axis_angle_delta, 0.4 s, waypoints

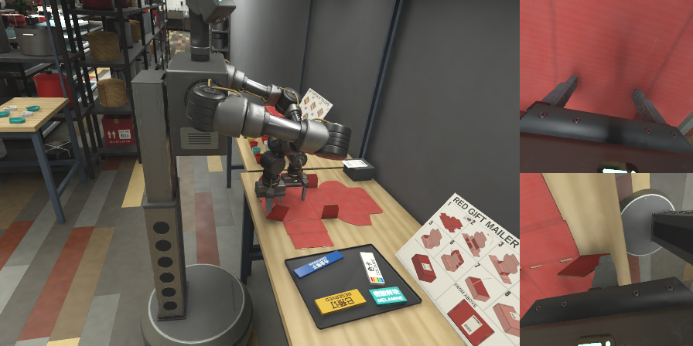R 298 -109 71, 0 0 -100, -100 -4 0, 0. L 436 49 15, 0 0 -100, -100 -5 0, 99. Base. Camera 77 -1100 787, 15 86 -48, 99 -14 6

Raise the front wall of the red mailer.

right position: 6.1 0.1 2.0; rotation: 0.31 -0.94 -0.16 0.3; gripper: 0.0
left position: -0.1 0.1 -1.0; rotation: -0.26 0.24 -0.94 0.5; gripper: 10.0
base: 0.0 0.0 0.0
